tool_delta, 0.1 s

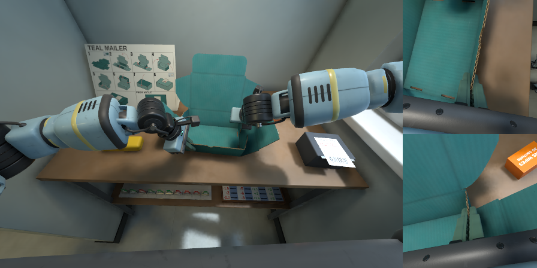R 167 383 413, 9 77 63, 99 0 -14, 2. L -34 410 296, 44 88 16, -13 25 -96, 3. Base. Head -2 49. Camera 455, 0 75 66, 100 0 0

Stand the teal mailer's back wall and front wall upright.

R489501503500512498498 L501495502489498496497 B500500500 E500500
